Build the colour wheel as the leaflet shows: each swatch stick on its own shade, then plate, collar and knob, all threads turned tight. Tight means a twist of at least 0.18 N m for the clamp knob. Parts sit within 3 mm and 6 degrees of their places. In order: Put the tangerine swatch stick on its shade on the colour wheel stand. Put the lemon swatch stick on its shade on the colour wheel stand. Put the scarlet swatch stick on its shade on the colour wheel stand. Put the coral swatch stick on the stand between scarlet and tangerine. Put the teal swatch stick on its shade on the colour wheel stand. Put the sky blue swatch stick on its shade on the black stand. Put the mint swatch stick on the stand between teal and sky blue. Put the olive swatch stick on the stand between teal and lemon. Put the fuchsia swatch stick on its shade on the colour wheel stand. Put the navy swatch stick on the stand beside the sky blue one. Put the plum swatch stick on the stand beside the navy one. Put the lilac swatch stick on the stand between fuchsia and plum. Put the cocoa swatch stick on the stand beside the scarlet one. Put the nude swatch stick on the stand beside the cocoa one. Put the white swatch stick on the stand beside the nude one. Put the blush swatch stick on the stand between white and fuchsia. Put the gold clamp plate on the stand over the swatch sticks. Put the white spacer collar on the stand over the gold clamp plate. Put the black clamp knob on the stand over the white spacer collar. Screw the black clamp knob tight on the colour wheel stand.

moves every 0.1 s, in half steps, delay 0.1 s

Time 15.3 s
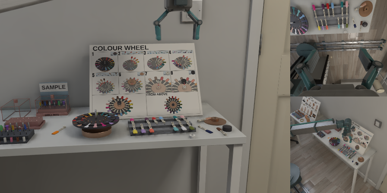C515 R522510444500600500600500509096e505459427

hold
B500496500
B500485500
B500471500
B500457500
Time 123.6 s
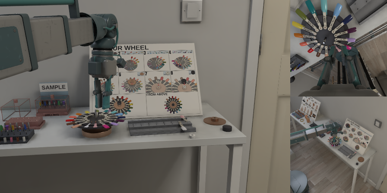C515 R469555443496600493589500454013e463501424

R649514528507450496500
R648518529507450496500
R651524529507450496500
R655528528506452498500
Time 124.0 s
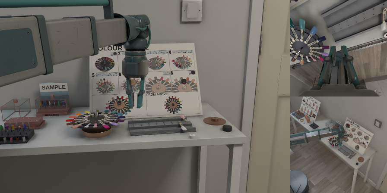C515 R494557447498600496598501480013e483502428

R651536527506456498500
R634546525504464499500
R610552521504474499500
R573550513502484499500
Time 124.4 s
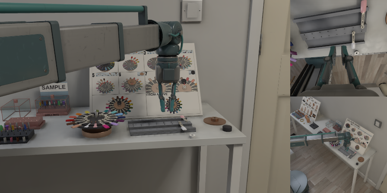C515 R521564452500600499600500507013e509509432

R539542507502490499500
R514528501
hold
hold
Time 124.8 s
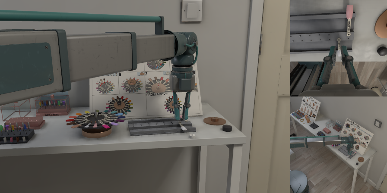C515 R528570453500600500599500513013e513513433

hold
R500500500
hold
R500506500
R502516499
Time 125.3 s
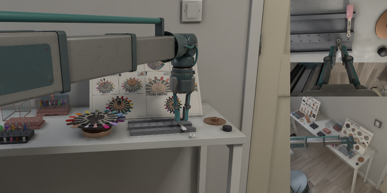C515 R528571453500600500599500513013e513514433

R503524500
R503528500
R500522500
R500514500
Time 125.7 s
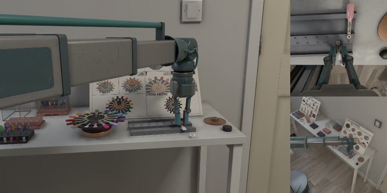C515 R528575453500600500599500513013e514517433

R500508500
hold
hold
R500500500500500500493
